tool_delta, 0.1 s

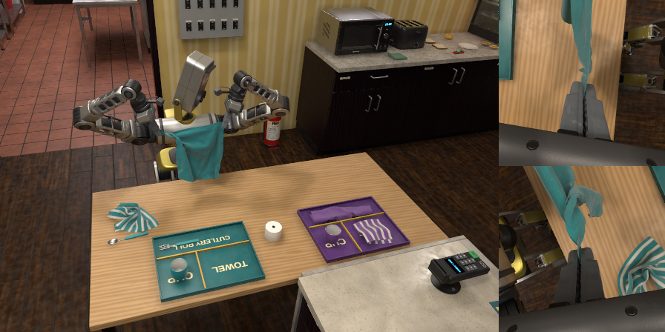R -336 827 1361, 37 92 8, 8 6 -100, 2. L -72 828 1444, -34 93 -16, -16 11 98, 2. Base. Camera 1178, 2 58 81, 100 -4 0

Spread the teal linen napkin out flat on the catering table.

R499496500501500519501 L501504500500500500501
